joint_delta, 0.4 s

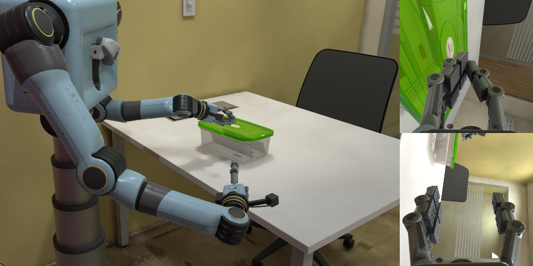R joints 26 4 53 96 -93 155, 499 -54 134, 0 100 5, -21 -5 98, 68. L joints -13 11 117 136 54 -31, 450 422 142, 71 60 -36, 27 24 93, 0. Torso joints 435. Camera 529 -1101 647, -12 93 -35, 99 14 2

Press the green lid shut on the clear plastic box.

R501500498500499499500 L512499448480480538500
